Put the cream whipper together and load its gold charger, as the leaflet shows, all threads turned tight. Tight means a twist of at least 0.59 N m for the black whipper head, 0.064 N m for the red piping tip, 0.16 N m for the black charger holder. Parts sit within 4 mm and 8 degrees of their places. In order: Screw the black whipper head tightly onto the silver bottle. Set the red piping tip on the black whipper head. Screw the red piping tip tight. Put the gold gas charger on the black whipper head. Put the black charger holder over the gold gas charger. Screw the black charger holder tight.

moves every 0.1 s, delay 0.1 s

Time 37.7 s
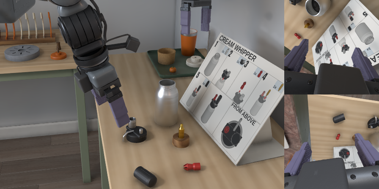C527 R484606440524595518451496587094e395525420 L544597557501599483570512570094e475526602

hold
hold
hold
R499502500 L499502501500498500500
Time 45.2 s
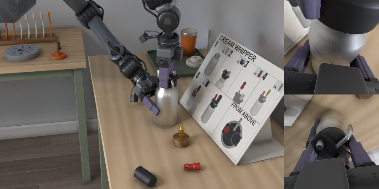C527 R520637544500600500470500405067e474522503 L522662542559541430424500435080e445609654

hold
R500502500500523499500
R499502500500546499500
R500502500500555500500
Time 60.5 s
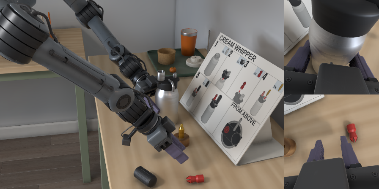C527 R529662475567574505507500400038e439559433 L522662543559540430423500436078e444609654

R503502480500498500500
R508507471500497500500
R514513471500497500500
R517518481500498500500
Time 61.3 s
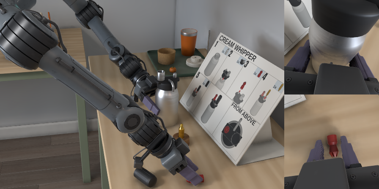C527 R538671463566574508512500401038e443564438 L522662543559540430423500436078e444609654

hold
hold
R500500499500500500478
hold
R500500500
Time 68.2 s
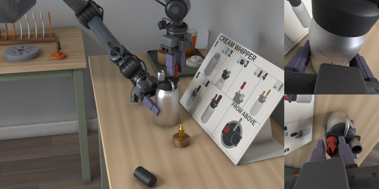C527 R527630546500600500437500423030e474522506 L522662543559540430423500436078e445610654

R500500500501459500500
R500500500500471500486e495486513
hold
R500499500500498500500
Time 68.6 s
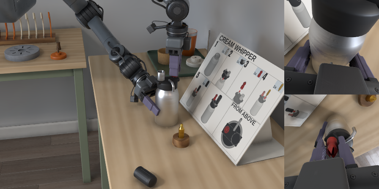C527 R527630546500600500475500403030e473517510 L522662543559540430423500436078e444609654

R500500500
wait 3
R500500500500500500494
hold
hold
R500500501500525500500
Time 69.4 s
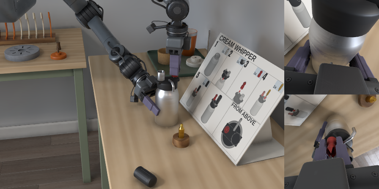C527 R527630546500600500475500403021e473517509 L522662543559540430423500436078e444609654

R500500501500550500500
R500500501500558500500e506519483
R500500500500558500500e508528481
R500500500500558500500
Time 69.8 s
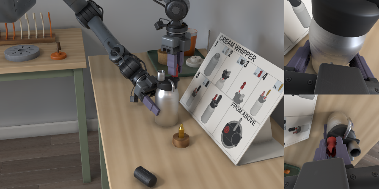C527 R527630547500600500418500443021e475525503 L522662543559540430424500435078e444610654

R500500500500559500500
R500500500500559500500
R500500500500559500500
R500500500500559500500e502513496
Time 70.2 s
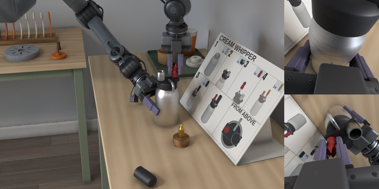C527 R527630546500600500404500529021e477533499 L522662543559540430423500436078e444610654

R500500500500558500500
R500500500500558500500
R500500500500559500500e500505497
R500500500500559500500e500501500
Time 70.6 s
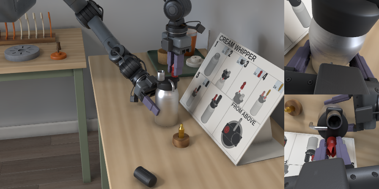C527 R527630546500600500462500593021e477537497 L522662543559540430423500436078e445610654

R500500501500558500500e500500501
R500500500500559500500e500500500
R500500500500559500500e500500500
R500500500500559500500e500499501
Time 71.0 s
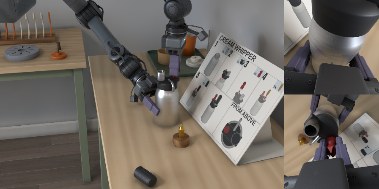C527 R527630546500600500549500587021e477537497 L522662543559540430423500436078e445610654

R500500500500559500500e500501500
R500500500500559500500e500501500
R500500500500559500500e500500500
R500500500500559500500e500500500
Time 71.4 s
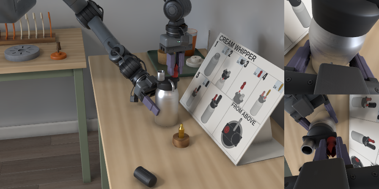C527 R527630546500600500599500516021e477537497 L522662543559540430423500436078e445610654

R500500500500559501500e500500500
R500500500500558501500e500499501
R500500500500559500500e500499500
R500500500500559500500e500500500
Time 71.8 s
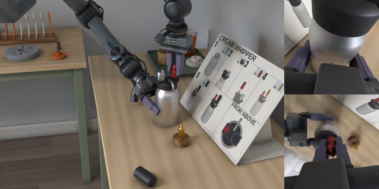C527 R527630546500600500574500433021e477537497 L522662543559540430423500436078e444610654

R500500500500559500500e500501500
R500500500500559500500e500503499
R500500500500555500510
R500500500500534501509
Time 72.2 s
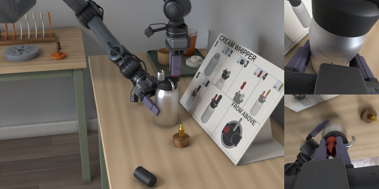C527 R527630546500600500494500400021e477539497 L522662543559540430423500436078e445610654

hold
R500500500500502500500
hold
hold
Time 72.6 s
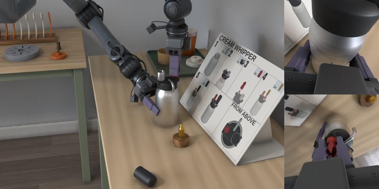C527 R527630546500600500474500403030e477540497 L522662543559540430423500436078e445610654

R500500500500495500500
R500500500500475500500
R500500500500454500500e499487502
R501500500500444500500
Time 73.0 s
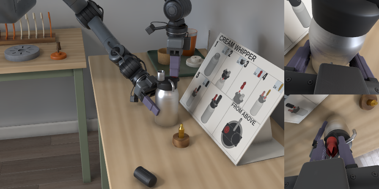C527 R527630546500600500500500400030e477537497 L522662543559540430423500436078e445610654

R501499500500442500500
R500499500500442500500
R500500499500442500500e498484505
R500500500500442500500
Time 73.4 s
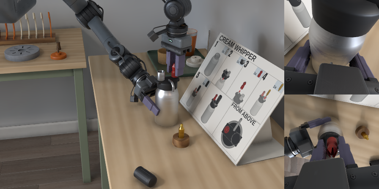C527 R527630546500600500577500436030e476531500 L522662543559540430423500436078e445610654

R500499500500443500500
R500500500500443500500
R500500500500442500500e498492504
R500500500500442500500e499497501
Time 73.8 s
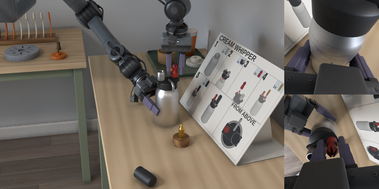C527 R527630546500600500598500519030e476526502 L522662543559540430423500436078e444610654

R500500500500443500500e500500499
R500499499500443500500e500500498
R500500500500442500500e500501499
R500500500500442500500e500500500
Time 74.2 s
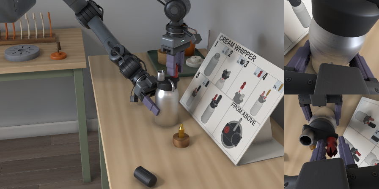C527 R527630546500600500548500588030e475526502 L522662543559540430423500436078e444610654

R500500500500442500500e500499501
R500500500500442500500e500499500
R500500500500442500500e500500500
R500500500500442500500e500500500
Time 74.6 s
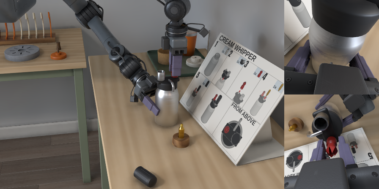C527 R527630547500600500462500593030e475526502 L522662543559540430423500436078e444609654

R500499500500443500500e500501499
R500499500500443500500e500499500
R501500499500442500500e500499501
R501500500500442500500e500499501
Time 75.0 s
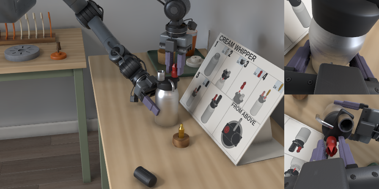C527 R527630546500600500405500530030e475526502 L522662543559540430423500436078e444609654

R500500500500442500500e500500500
R500500500500442500500
R500500500500442500500
R500499500500443500500
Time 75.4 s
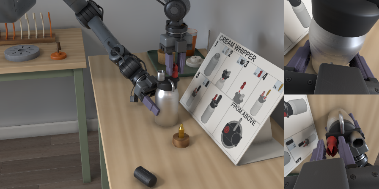C527 R527630546500600500416500445030e475523504 L522662543559540430423500436078e444609654

R500500500500447501486
R500500500500467501500
R500499500500488500500
hold
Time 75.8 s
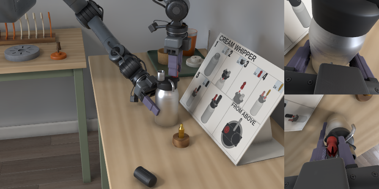C527 R527630547499600500464500407030e474519507 L522662543559540430423500436078e444609654

hold
R501500500
hold
R501500500500501500494
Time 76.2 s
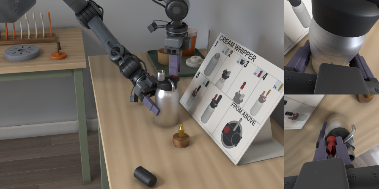C527 R527630546499600500465500406021e474519507 L522662543559540430423500436078e445609654

hold
hold
R500500500500523499500
R500500500500547499500
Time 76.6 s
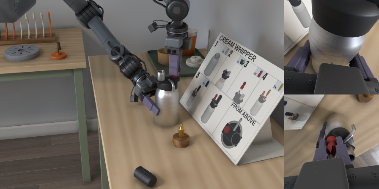C527 R527630546499600500460500408021e474520506 L522662543559540430423500436078e444609654

R501500500500555500500e505518486
R501500500500555500500
R501500500500555500500e504520488
R500500500500555500500
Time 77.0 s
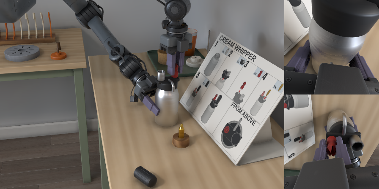C527 R527630547500600500405500468021e476528501 L522662543559540430423500436078e445610654

R500500500500555500500
R500500500500555500500
R500500500500556500500e501509494
R500500500500556500500
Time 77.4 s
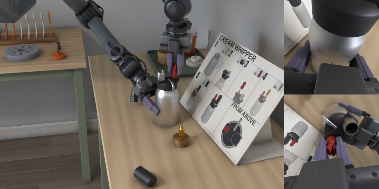C527 R527630546500600500413500550021e477534498 L522662543559540430423500436078e445610654

R500500500500555500500
R500500500500555500500e500503497
R500500500500555500500e500499501
R500500500500555500500e500499501
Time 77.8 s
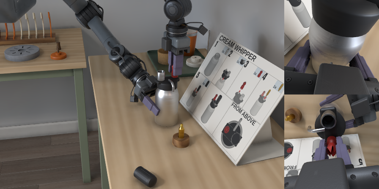C527 R527630546500600500480500598021e477537498 L522662543559540430423500436078e445610654

R500500500500556500500e500500500
R500500500500556500500e500500500
R500500500500556500500e500499501
R500500501500555500500e500500500
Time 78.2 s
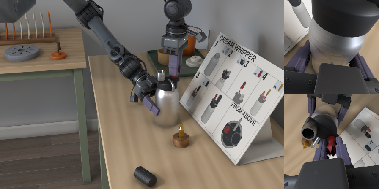C527 R527630546500600500560500580021e477536497 L522662543559540430423500436078e444610654

R500500501500555500500e500501499
R500500501500555500500e500500501
R500500501500556500500e500499501
R500500501500556500500e500500500
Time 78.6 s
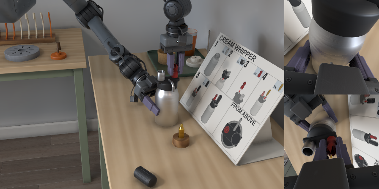C527 R527630546500600500600500508021e477536498 L522662543559540430424500436078e444610654

R500500500500555500500e500501500
R500500500501555500500e500500500
R500500500501556500500e500500500
R500500501500556500500e500500501
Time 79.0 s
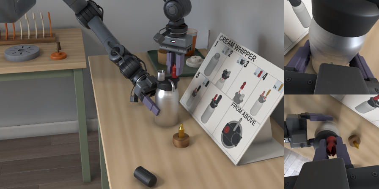C527 R527630546500600500572500431021e477537497 L522662543559540430424500436078e444610654

R500500501500555500500
R501500500500555500500e501510497
R501500500500556500500 L500500499
R501500500500552500510e501509496
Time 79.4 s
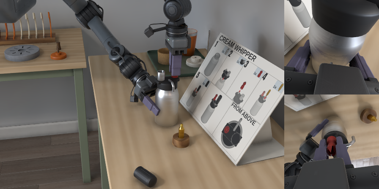C527 R527630546500600500496500400021e477540497 L522662543559540430424500436078e444609654

R500500500501532500509
R500500500500511500500
hold
hold
